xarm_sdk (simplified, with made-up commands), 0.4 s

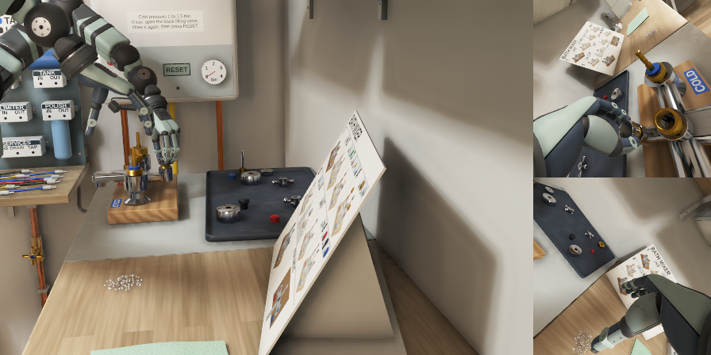R 402 -210 248, 0 0 -100, 100 0 0, 81, tips 13 -10 103, 18 89 104, 3 90 105, -11 90 102. L 468 158 109, 0 0 -100, -54 84 0, 24, tips 13 -20 104, 20 -56 105, 6 -57 105, -9 -36 47. Base. Camera 499 -1258 433, 14 95 -26, 99 -15 -2
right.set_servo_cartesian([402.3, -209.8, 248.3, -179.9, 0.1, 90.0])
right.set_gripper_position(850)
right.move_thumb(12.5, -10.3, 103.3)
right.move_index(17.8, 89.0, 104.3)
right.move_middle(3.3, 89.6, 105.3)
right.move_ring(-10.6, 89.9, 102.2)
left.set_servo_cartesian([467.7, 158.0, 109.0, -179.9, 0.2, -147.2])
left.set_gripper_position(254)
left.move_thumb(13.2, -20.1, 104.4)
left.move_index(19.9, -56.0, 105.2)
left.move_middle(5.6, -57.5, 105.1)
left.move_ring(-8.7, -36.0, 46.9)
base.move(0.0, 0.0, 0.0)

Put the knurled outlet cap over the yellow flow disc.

right.set_servo_cartesian([402.5, -209.7, 248.2, -180.0, 0.0, 90.0])
left.set_servo_cartesian([467.8, 158.3, 108.4, -180.1, 0.3, -183.9])
left.set_gripper_position(100)
left.move_thumb(14.1, -36.0, 99.5)
left.move_index(19.7, -49.1, 103.2)
left.move_middle(4.6, -50.3, 102.1)
left.move_ring(-8.7, -36.0, 46.8)
